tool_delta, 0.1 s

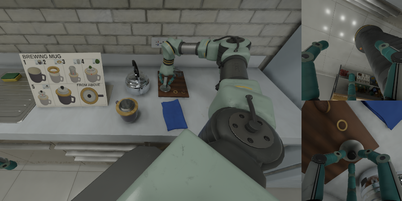R 99 517 603, 0 100 0, -96 0 -27, 33, tips 0 -24 146, 22 13 146, -21 12 146. L -383 322 22, 0 100 0, 64 0 77, 117, tips 0 67 147, 57 -33 147, -57 -33 147. Base. Head -44 48. Camera 575, 0 75 66, 100 0 0

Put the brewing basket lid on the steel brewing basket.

R501499514500500500493t500504499i496497499m505498499 L500500500500500500501t500500500i500500500m500500500 B500500500
